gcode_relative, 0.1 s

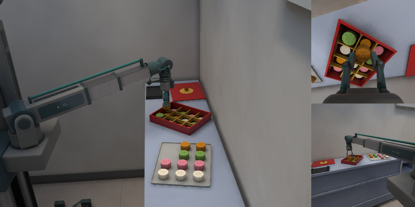R 733 341 96, 0 -1 -100, 20 98 0, 42. Base. Camera 671 -1399 938, 0 90 -44, 100 -3 -6

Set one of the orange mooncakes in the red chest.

G91 G1 X0.1 Y0.1 Z-1.7 A0.0 B0.0 C0.0 S40.1
